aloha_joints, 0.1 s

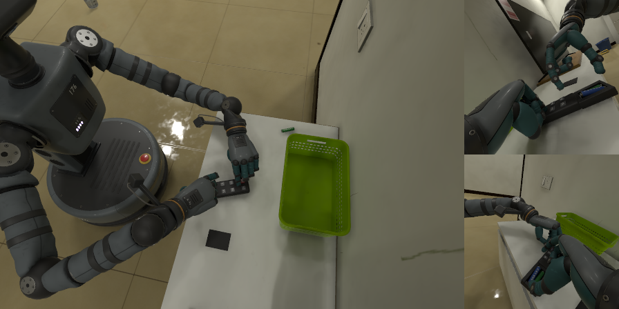R joints 54 53 -44 100 97 -59 -1, 469 -104 55, -10 45 -89, 75 62 23, 47, tips 15 5 123, 15 89 125, 6 44 74, -10 40 66, -22 39 59. L joints 49 12 -33 68 89 -51 -49, 565 -65 27, 19 -60 -77, -37 69 -63, 0, tips 21 -44 80, 17 -48 124, 6 -44 74, -10 -40 66, -23 -39 59. Torso joints 185. Camera 615 -331 714, -11 45 -88, 98 20 -2
[0.863, 0.206, -0.575, 1.190, 1.552, -0.893, -0.859, 0.00, 0.021, -0.044, 0.080, 0.017, -0.048, 0.124, 0.006, -0.044, 0.074, -0.010, -0.040, 0.066, -0.023, -0.039, 0.059, 0.943, 0.924, -0.768, 1.752, 1.697, -1.032, -0.021, 0.49, 0.015, 0.005, 0.123, 0.015, 0.089, 0.125, 0.006, 0.044, 0.074, -0.010, 0.040, 0.066, -0.022, 0.039, 0.059, 0.185]

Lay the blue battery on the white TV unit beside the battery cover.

[0.856, 0.207, -0.580, 1.177, 1.546, -0.896, -0.869, 0.00, 0.021, -0.045, 0.081, 0.017, -0.045, 0.123, 0.006, -0.044, 0.075, -0.010, -0.040, 0.066, -0.022, -0.039, 0.059, 0.981, 0.871, -0.773, 1.678, 1.737, -1.118, -0.201, 0.32, 0.016, 0.016, 0.108, 0.016, 0.078, 0.108, 0.006, 0.044, 0.074, -0.010, 0.040, 0.066, -0.021, 0.039, 0.059, 0.184]
